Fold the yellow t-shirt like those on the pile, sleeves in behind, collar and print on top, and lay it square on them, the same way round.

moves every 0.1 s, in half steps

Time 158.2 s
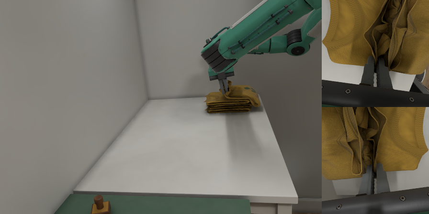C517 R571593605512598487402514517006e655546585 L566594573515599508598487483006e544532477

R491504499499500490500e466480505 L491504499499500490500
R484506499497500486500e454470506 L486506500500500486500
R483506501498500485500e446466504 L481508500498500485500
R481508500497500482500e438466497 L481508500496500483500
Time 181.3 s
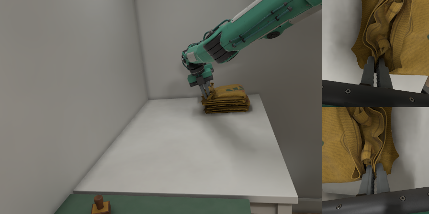C517 R551596608523596486405526517006e624523583 L545598577528596506595474483006e547525484

hold
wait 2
L499500497
hold
hold
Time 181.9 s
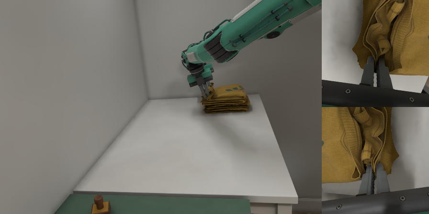C517 R551596608523596486405525517006e624523583 L545598577528596506595474483006e547525484

hold
R499496497500500500508 L498496496500500500508
R497496498500500500514 L495496497502500501514
R494494499499500502500 L494494499501500503500
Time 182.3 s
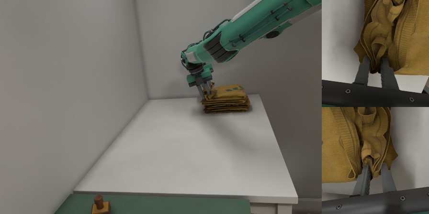C517 R550596609523596486405526517020e623522582 L544598577527596506595474483020e547525484

R495494497501500503500 L496494500501500503500
R498494496501500506500 L497494498501500506500
R499494497501500506500 L498494496501500506500
R498486499501502506500 L497488498501500506500
